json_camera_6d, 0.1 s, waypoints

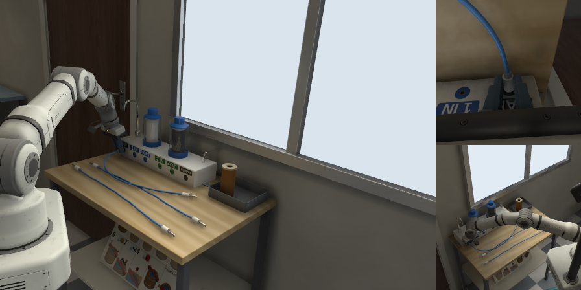R -427 18 1581, 12 83 54, -77 -26 58, 14. Camera 616, 8 -94 -33
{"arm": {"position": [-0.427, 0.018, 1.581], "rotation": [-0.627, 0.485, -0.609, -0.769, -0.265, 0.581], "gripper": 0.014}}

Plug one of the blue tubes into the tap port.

{"arm": {"position": [-0.416, 0.012, 1.593], "rotation": [-0.626, 0.503, -0.596, -0.769, -0.268, 0.581], "gripper": 0.007}}
